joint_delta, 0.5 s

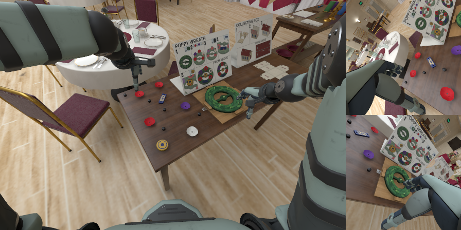R joints 156 -12 -38 124 -38 -3 -10, 471 -300 205, 0 0 -100, 100 0 0, 81, tips 13 -10 103, 18 89 104, 3 90 105, -11 90 102. L joints 152 12 40 97 43 -19 -8, 552 106 287, 0 0 -100, -100 0 0, 81, tips 13 10 103, 18 -89 104, 3 -89 105, -11 -90 102. Torso joints 678. Base. Camera 129 -5 604, 62 -3 -79, -5 -100 0

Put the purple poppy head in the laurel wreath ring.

R500500500501500500500500 L500500500501500500500500 B509387569
